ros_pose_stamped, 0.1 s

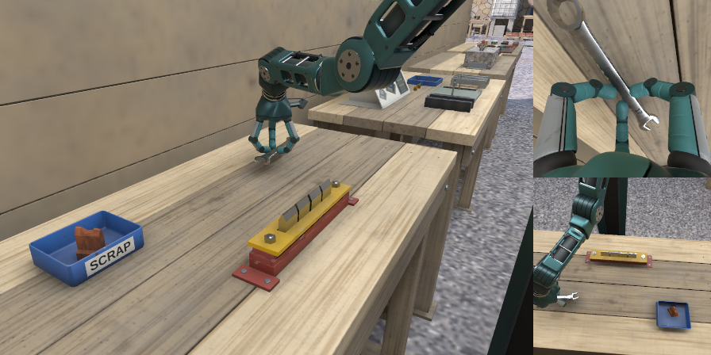R 427 -420 33, 0 0 -100, -18 98 0, 20, tips 0 -18 136, 18 10 137, -14 8 136. Base. Camera 301 563 389, 13 -91 -40, -99 -15 1
pose: {position: {x: 0.4267, y: -0.4199, z: 0.0332}, orientation: {x: -0.090, y: 0.996, z: 0.000, w: 0.001}}
gripper: {position: 0.0199}
thumb: {thumb_x: 0.0000, thumb_y: -0.0176, thumb_z: 0.1356}
index: {index_x: 0.0180, index_y: 0.0104, index_z: 0.1371}
middle: {middle_x: -0.0142, middle_y: 0.0082, middle_z: 0.1357}
base: {forward: 0.0000, left: 0.0000, turn_left: 0.000}

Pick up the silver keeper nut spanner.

pose: {position: {x: 0.4271, y: -0.4159, z: 0.0401}, orientation: {x: -0.094, y: 0.996, z: 0.000, w: 0.001}}
gripper: {position: 0.0050}
thumb: {thumb_x: 0.0000, thumb_y: -0.0165, thumb_z: 0.1349}
index: {index_x: 0.0120, index_y: 0.0074, index_z: 0.1331}
middle: {middle_x: -0.0117, middle_y: 0.0071, middle_z: 0.1342}
base: {forward: 0.0001, left: 0.0000, turn_left: 0.000}
